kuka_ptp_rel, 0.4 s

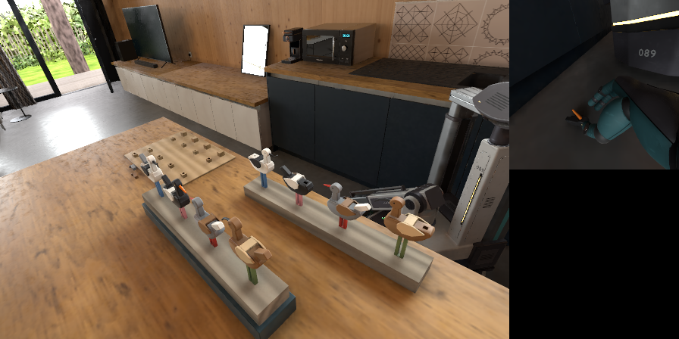R joints 71 53 203 -51 -90 -162, 26 -521 51, -63 -46 -63, -60 80 1, 31, tips 15 25 122, 24 70 122, 7 71 123, -8 32 78, -18 32 70. Torso joints 80. Base. Camera 890 990 1541, -3 -84 -54, -99 11 -11

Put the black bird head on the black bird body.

PTP_REL {A1 1.96, A2 -1.27, A3 21.0, A4 -1.21, A5 2.00, A6 0.03}
GRIP(30.7)
